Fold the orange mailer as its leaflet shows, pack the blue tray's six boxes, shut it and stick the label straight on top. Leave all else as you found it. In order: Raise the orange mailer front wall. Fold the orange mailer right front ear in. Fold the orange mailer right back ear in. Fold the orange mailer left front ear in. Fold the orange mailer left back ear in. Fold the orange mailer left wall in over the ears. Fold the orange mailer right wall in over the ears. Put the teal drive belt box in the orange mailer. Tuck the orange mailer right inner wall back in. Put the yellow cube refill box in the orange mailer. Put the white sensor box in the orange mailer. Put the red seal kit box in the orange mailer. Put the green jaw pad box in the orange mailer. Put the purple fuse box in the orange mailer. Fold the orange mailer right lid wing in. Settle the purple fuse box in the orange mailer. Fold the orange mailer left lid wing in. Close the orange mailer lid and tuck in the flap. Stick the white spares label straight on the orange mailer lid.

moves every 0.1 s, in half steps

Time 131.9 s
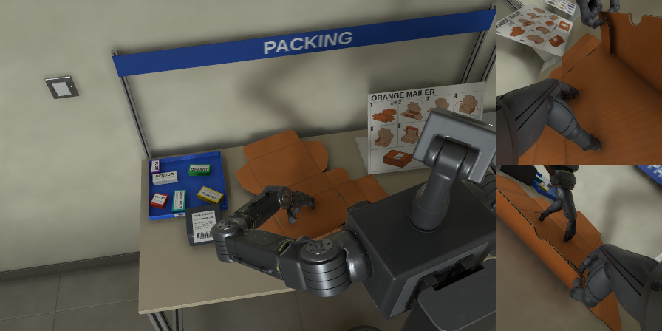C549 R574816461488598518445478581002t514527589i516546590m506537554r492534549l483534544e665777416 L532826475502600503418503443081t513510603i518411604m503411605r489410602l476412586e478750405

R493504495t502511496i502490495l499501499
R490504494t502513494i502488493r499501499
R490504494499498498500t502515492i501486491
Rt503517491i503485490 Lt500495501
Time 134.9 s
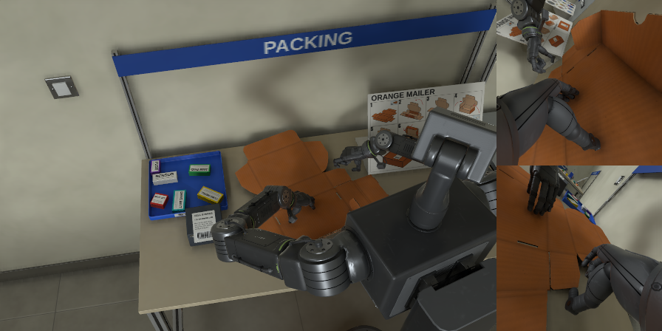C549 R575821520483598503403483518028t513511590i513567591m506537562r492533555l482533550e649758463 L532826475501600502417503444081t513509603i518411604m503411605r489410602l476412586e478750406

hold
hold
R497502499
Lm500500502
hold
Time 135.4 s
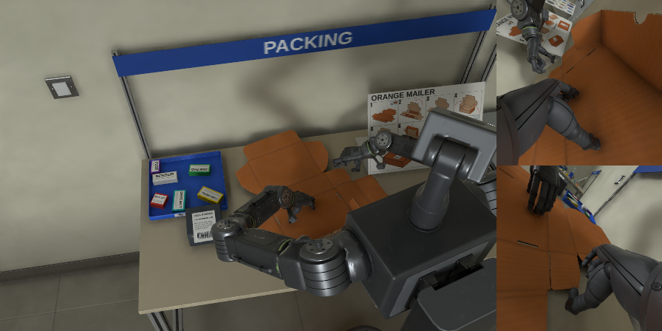C549 R574822520483599503403483518028t513511590i513567591m506537562r492533555l482533550e648758463 L532826475501600502417502444081t513509603i518411604m503411605r489410602l476412586e478750406

hold
hold
hold
Lm500500502
hold
Lt501497500
hold
Lt501497501
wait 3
R499516503502500511500
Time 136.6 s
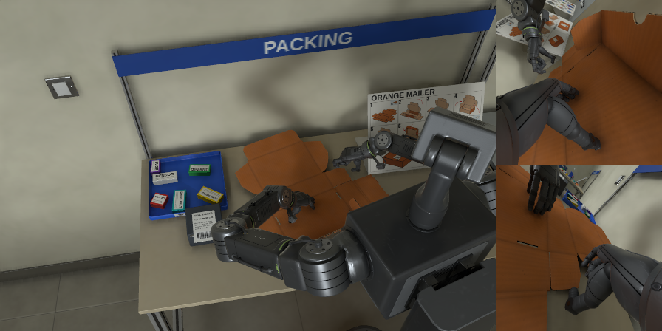C549 R574822520483599503403483518028t513511590i513567591m506537562r492533555l482533550e648758463 L532826475502600502417503444081t513509603i518411604m503411605r489410602l476412586e478750406

R497532506504502519500
R497538506503502517500
R495530503
R493518500 Lt502497500
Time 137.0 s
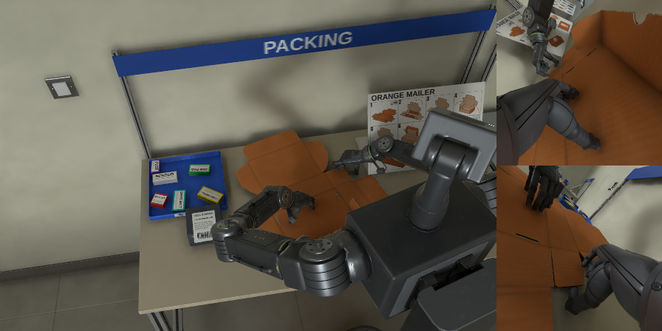C549 R574827521474597505405474518028t513511590i513567591m506537562r492533555l482533550e644763460 L532826475502600502417503444081t513509603i518411604m503411605r489410602l476412586e478750406

R491508496 Lm500499502
R491502496
R492500498
R495500499
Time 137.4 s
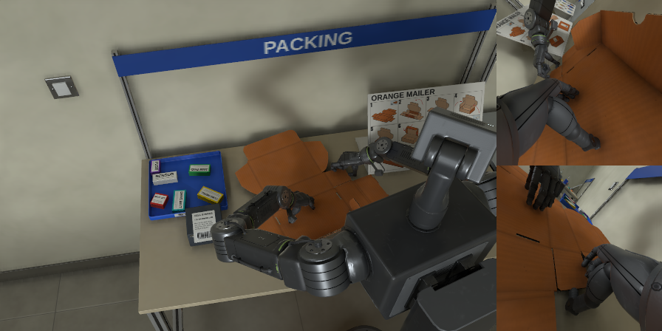C549 R572828520475597505405474518028t512511590i513567591m506537562r492533555l482533550e643763460 L531826475502600503417503444081t513508603i518411604m504410606r489410602l476412586e478750405

R497496499501500502500
R498492497500500504500 Lm499500501
R498486497501500509500
R500480496502500515500
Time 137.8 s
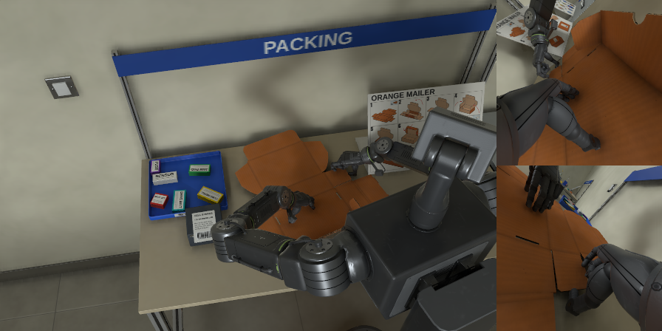C549 R572826520472596505406472518029t512511591i513567591m506537562r492533555l482533550e644763459 L531826475502600503417503444081t513509602i518411604m503410605r489410602l476412586e478750405

R500474496505500520500
R499470494505500525500t502501500
R498468492505500529500
R495466491505500532500
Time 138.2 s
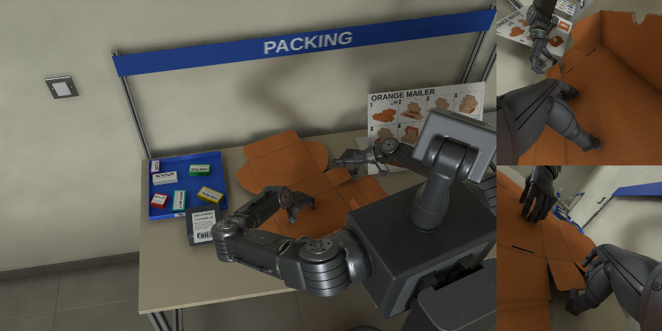C549 R572821519460591508410459517029t512511591i513567591m506537562r492533555l482533550e648765456 L531826475502600503417503444081t513509602i518411604m503410605r489410602l476412586e478750405

R493466488506500534500
R488464488505500532500t502501500
R485466486505500532500
R479468484504502530500 Lm500499501
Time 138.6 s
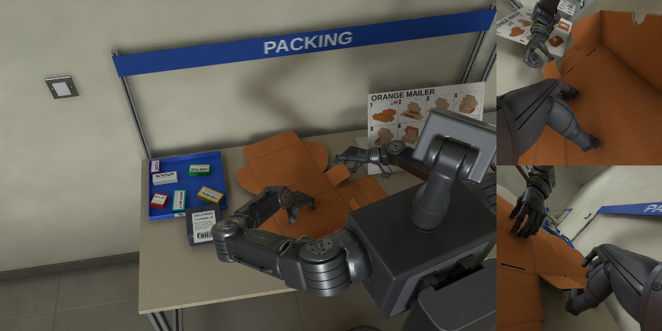C549 R570814517443582511420442515028t512511591i513567591m506537562r492533555l482533550e649769451 L531826475502600503417503444081t513509602i518411604m503410605r489410602l476412586e478750405

R476472482504502527500
R469476479504500519500e497514483
R466478481502500511500
R463484480499500503500
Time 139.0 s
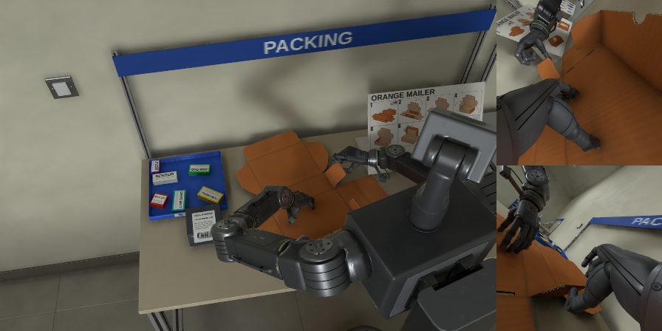C549 R565809514434574513427433514028t514511591i513567591m506537562r492533555l482533550e648772448 L531826475501600502417502444081t513509603i518411604m503410605r489410602l476412586e478750406

R458490480498500497500
R451496480496500486500t500500499
R446502478496500477500
R441512479495500468500
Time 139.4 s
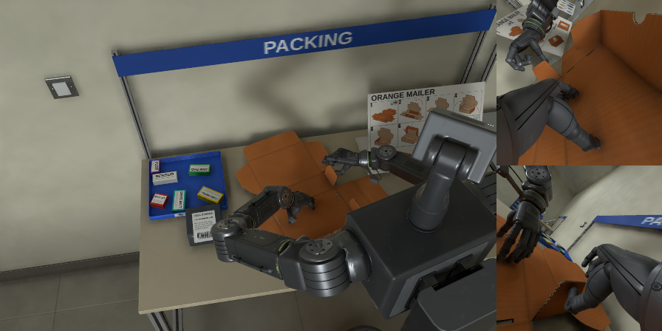C549 R557809510439578512423438515028t514512590i513567591m506537562r492533555l482533550e648771450 L531826475501600502417502444081t513509603i518411604m503410605r489410602l476412586e478750406

R441520479493500465500e488454558
R443528482492500463500e475450564
R450536485493500460500 Lm500500502
R455544490493500460500t500499500
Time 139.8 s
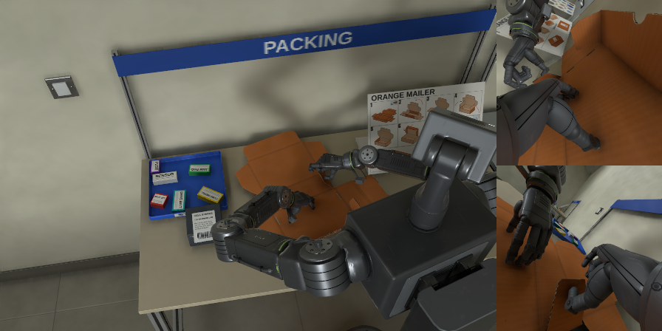C549 R547814506458590508411457517027t513512590i513567591m506537562r492533555l482533550e643763460 L531826475501600502417502444081t513509603i518411604m504410605r489410602l476412586e478750406

R458550492493500460500
R465554495493500465500
R472552500495500471500t499499500 Lm499500501
R484534500496500481500
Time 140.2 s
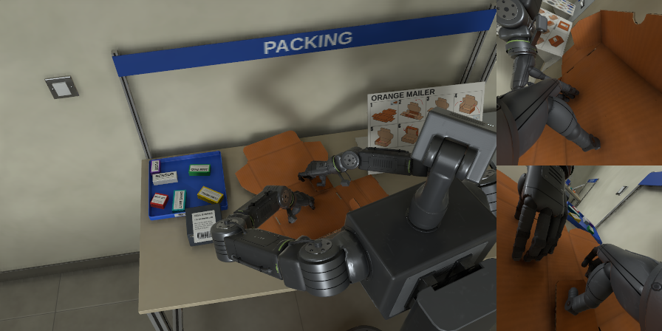C549 R541823505479598504404478518028t513511590i513567591m506537562r492533555l482533550e632759465 L531826475502600502417503444081t513508603i518411604m504410605r489410602l476412586e478750406

R494508501
R499454498500496496500
R503404498502490499500 Lm499501502
R526378497500486500500
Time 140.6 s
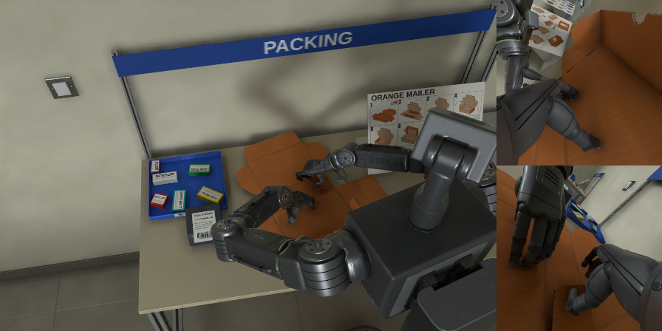C549 R540818505483599503403483516029t512511591i513567591m506537562r492533555l482533550e632756468 L531826475501600502417502444081t513508603i518411604m503410605r489410602l476412586e478750406

R555386496500484500500
R595426493498482501500
R625466492498482501500e609468488 Lm500501502
R643494491498482501500t501500500
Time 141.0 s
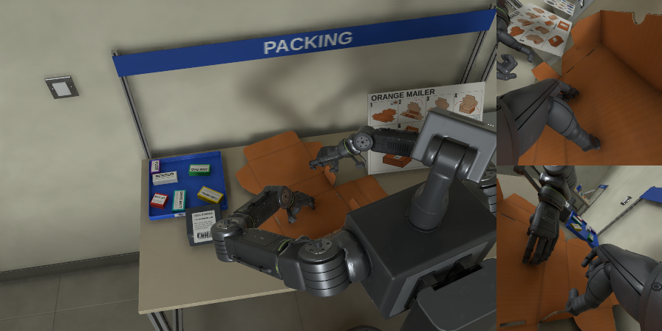C549 R554803504483598502402483506029t512511591i513567591m506537562r492533555l482533550e648749469 L531826475501600502417502444081t513508603i518411604m503410605r489410602l476412586e478750406

R649506489497482499500
R650508491497482499500
R650512491497482499500
R645526494498484501500
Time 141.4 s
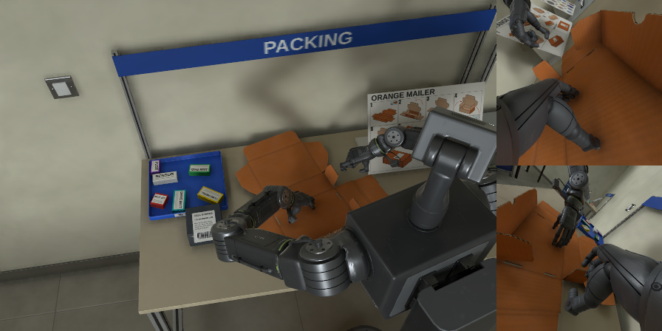C549 R580804502483599500401483496029t513511591i513567591m506537562r492533555l482533550e666745462 L531826475501600502417503444081t513509603i518411604m503410605r489410602l476412586e478750406

R634546496498484501500
R608580502498484501500
R577602508500484500500e488534488
R542584508500488500500
